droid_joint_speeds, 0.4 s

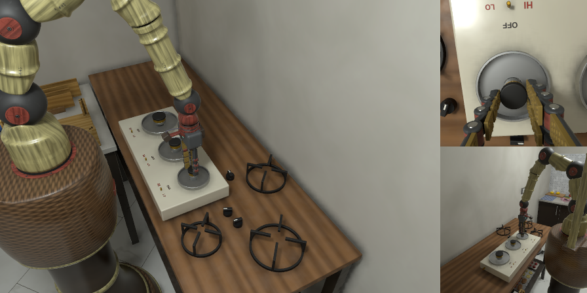R joints -1 15 43 103 0 19 -10, 478 9 131, 0 0 -100, -19 98 0, 36. Torso joints 410. Base. Camera 339 -890 1008, 20 73 -66, 96 -27 -1

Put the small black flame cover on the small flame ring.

[0.00, 0.00, 0.00, 0.00, 0.00, -0.01, 0.00, 0.61, 0.000, 0.000, 0.000, 0.000]
